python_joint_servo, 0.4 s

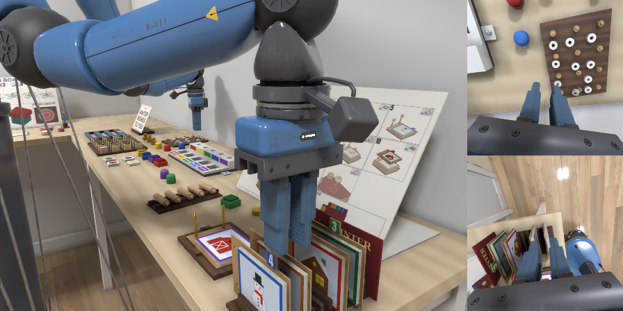R joints 14 37 66 0 -102 -145, 627 -352 146, 0 0 -100, -75 -66 0, 19. L joints 69 16 85 0 -102 -45, 243 637 72, 0 -1 -100, -41 91 -1, 20. Torso joints 794. Base. Camera 632 -674 317, -18 95 -26, 98 18 -2
right.servo_j([0.244, 0.638, 1.146, -0.001, -1.782, -2.534])
right.gripper.move(0.019)
left.servo_j([1.205, 0.277, 1.491, 0.006, -1.773, -0.786])
left.gripper.move(0.020)
torso.move(0.794)
base.move(0.000, 0.000, 0.000)

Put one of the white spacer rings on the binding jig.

left.servo_j([1.240, 0.336, 1.348, -0.003, -1.683, -0.727])
